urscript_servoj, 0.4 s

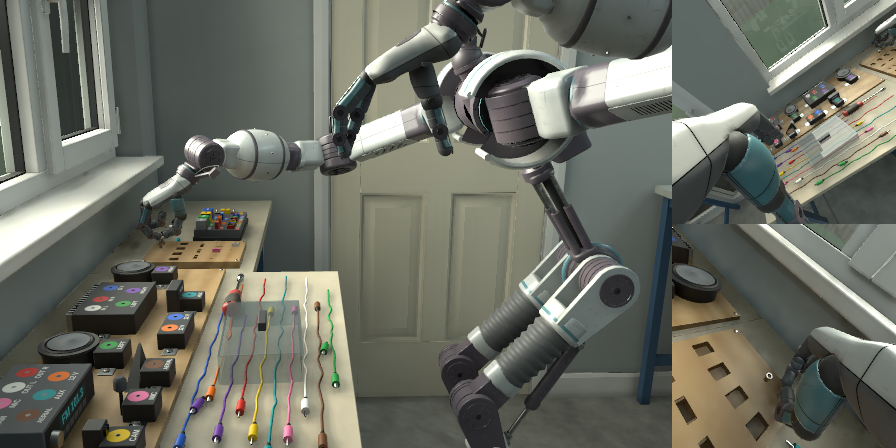R joints 92 35 -62 85 54 -58 19, 900 -105 32, 6 4 -100, 89 45 7, 0, tips 24 47 131, 27 69 136, 9 54 84. L joints 102 131 -53 128 112 -63 3, 362 582 369, 0 0 -100, -100 0 0, 119, tips 22 14 152, 30 -130 154, 6 -130 154. Torso joints 388. Base. Camera 445 1503 487, 0 -97 -25, -100 0 0
servoj([1.6013, 0.6103, -1.0877, 1.4836, 0.9430, -1.0079, 0.3268]) # right
rq_move(255) # right
set_thumb([0.024, 0.047, 0.131]) # right
set_index([0.027, 0.069, 0.136]) # right
set_middle([0.009, 0.054, 0.084]) # right
servoj([1.7784, 2.2845, -0.9265, 2.2276, 1.9567, -1.0941, 0.0491]) # left
rq_move(0) # left
set_thumb([0.022, 0.014, 0.152]) # left
set_index([0.030, -0.130, 0.154]) # left
set_middle([0.006, -0.130, 0.154]) # left
set_torso([0.388])
set_base([0.000, 0.000, 0.0000])

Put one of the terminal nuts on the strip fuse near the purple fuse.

servoj([1.6325, 0.6780, -1.0463, 1.4992, 1.1462, -1.0266, 0.0785]) # right
set_thumb([0.025, 0.051, 0.130]) # right
set_index([0.028, 0.062, 0.132]) # right
set_middle([0.009, 0.054, 0.080]) # right
servoj([1.7777, 2.2848, -0.9236, 2.2297, 1.9563, -1.0946, 0.0519]) # left
